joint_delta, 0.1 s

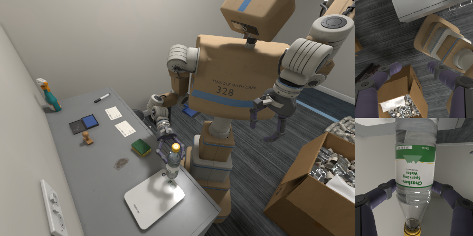R joints -27 -7 40 136 -68 -11 -66, 330 -249 171, 87 41 -26, -43 90 0, 48, tips 0 -32 145, 0 32 146. L joints 161 -18 -148 89 11 65 -105, 337 16 390, -1 0 -100, -88 -48 1, 41, tips 0 30 146, 0 -28 147. Torso joints 573. Camera 717 -234 740, -75 -3 -66, -11 99 7

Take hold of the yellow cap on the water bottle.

R524518411488495469490485t500533487i500454479 L489502498523465466385501t500500500i500499500 T499
